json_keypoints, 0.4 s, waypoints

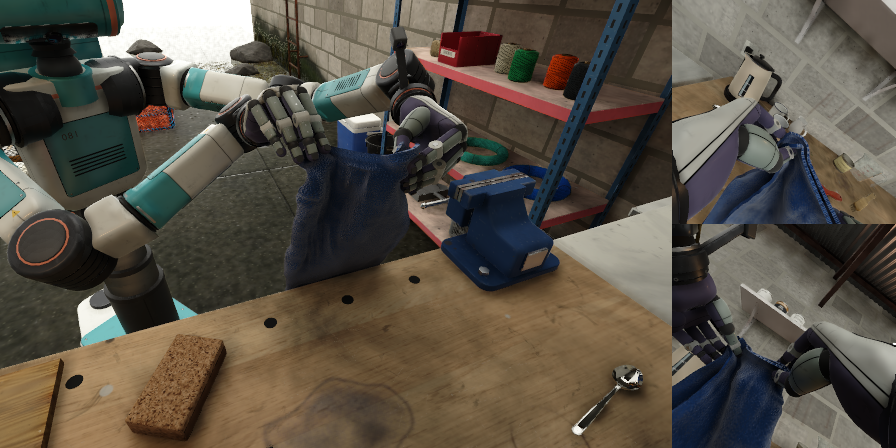R 684 1 392, 85 -39 -35, 32 -14 94, 0, tips 17 40 122, 21 55 121, 4 52 124, -12 48 120, -28 50 106. L 787 36 385, -5 -96 -28, -100 4 4, 0, tips 16 -40 123, 22 -53 121, 3 -48 124, -13 -47 119, -28 -50 106. Camera 915 -320 566, -43 69 -58, 84 55 2
{"right": {"points": [582.2, 48.0, 433.5, 681.1, 2.1, 382.4, 687.4, -0.8, 401.1], "thumb": [16.7, 40.0, 122.5], "index": [21.0, 55.2, 121.2], "middle": [3.6, 51.9, 123.9], "ring": [-12.2, 47.6, 119.7], "little": [-28.0, 50.0, 106.2]}, "left": {"points": [793.2, 151.1, 418.7, 777.5, 36.3, 385.9, 797.4, 35.5, 385.0], "thumb": [16.4, -39.9, 122.7], "index": [21.7, -53.4, 120.7], "middle": [2.9, -48.2, 123.7], "ring": [-12.8, -47.1, 119.0], "little": [-27.8, -49.6, 106.0]}}

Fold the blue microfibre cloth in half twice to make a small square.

{"right": {"points": [579.8, 47.5, 434.0, 678.9, 1.9, 383.0, 685.2, -0.9, 401.8], "thumb": [21.8, 78.3, 98.0], "index": [19.5, 31.0, 109.8], "middle": [5.2, 38.6, 116.9], "ring": [-12.2, 47.5, 119.7], "little": [-27.9, 49.9, 106.2]}, "left": {"points": [793.2, 151.1, 418.0, 778.2, 36.2, 385.2, 798.2, 35.6, 384.3], "thumb": [21.3, -78.8, 97.7], "index": [18.4, -29.6, 109.0], "middle": [5.8, -35.4, 116.5], "ring": [-12.8, -47.8, 119.4], "little": [-27.6, -49.4, 106.6]}}
